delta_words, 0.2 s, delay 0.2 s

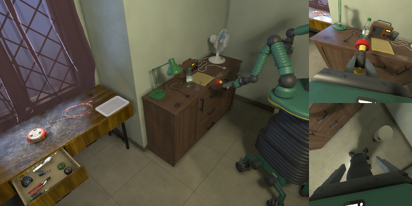R 1033 858 1646, 0 100 0, 94 0 33, 110. L 581 1034 1630, -63 53 56, 67 1 75, 32. Base. Camera 2002, -4 59 81, 100 6 0

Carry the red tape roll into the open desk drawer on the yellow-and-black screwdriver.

R left 1 up 1 near 3 tipaway 0 L left 1 up 1 near 2 tipaway 0 close 32 B502529502
